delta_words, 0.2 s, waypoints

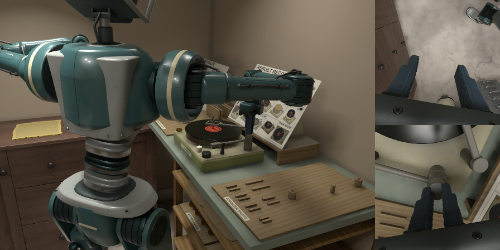R 250 444 1146, 0 100 1, 61 -1 79, 14. L -406 332 1227, 1 100 1, 0 1 -100, 50. Base. Camera 583, 0 35 94, 100 -1 0

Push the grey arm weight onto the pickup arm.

R down 10 tipaway 0 close 1 L right 2 away 3 tipaway 0 B500500500
